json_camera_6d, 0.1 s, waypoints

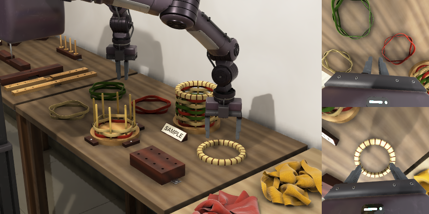R 198 88 1720, 1 92 39, 99 4 -12, 84. L -147 -119 2067, 1 92 39, 99 6 -15, 18. Base. Camera 821, -1 -92 -39
{"right": {"position": [0.198, 0.088, 1.720], "rotation": [0.124, -0.386, 0.914, 0.992, 0.039, -0.118], "gripper": 0.084}, "left": {"position": [-0.147, -0.119, 2.067], "rotation": [0.161, -0.382, 0.910, 0.987, 0.057, -0.151], "gripper": 0.018}, "base": [0.000, 0.000, 0.000]}

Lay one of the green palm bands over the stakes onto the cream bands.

{"right": {"position": [0.199, 0.088, 1.719], "rotation": [0.124, -0.387, 0.914, 0.992, 0.040, -0.118], "gripper": 0.084}, "left": {"position": [-0.159, -0.133, 2.138], "rotation": [0.177, -0.384, 0.906, 0.984, 0.065, -0.164], "gripper": 0.018}, "base": [0.000, 0.000, 0.000]}
